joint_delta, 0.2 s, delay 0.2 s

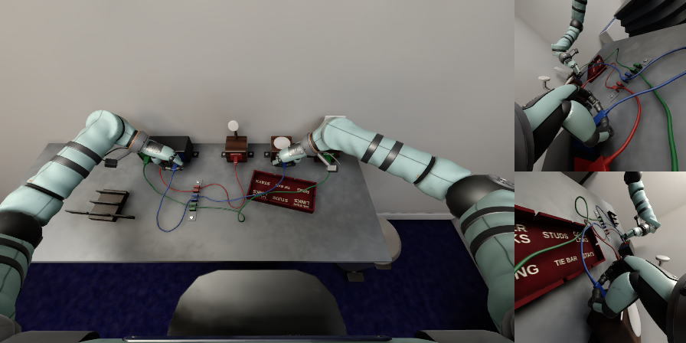R joints 54 46 -56 92 107 -57 -45, 496 -83 27, 21 12 -97, -10 99 10, 2, tips 15 28 91, 16 48 91, 5 38 52. L joints 38 51 -26 78 134 -98 -49, 477 254 34, -5 -18 -98, 6 98 -18, 5, tips 16 -26 90, 17 -49 91, 6 -38 53. Torso joints 243. Base. Head 0 50. Camera 134 0 555, 54 0 -84, 0 -100 0

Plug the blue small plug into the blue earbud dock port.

R500500500501500500500498t500509495i502491494 L520484494457514477480495t501491497i501510494m500500500 B500500500
